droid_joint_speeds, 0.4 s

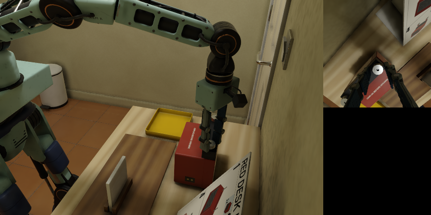R joints 13 65 35 49 -33 73 -135, 701 8 178, 0 0 -100, -52 -85 0, 39. Torso joints 428. Base. Camera 745 -616 660, -24 81 -53, 96 29 0

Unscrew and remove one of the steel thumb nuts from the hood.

[-0.09, -0.07, -0.26, 0.03, 0.25, -0.07, 1.73, 0.71, 0.000, 0.000, 0.000, 0.000]
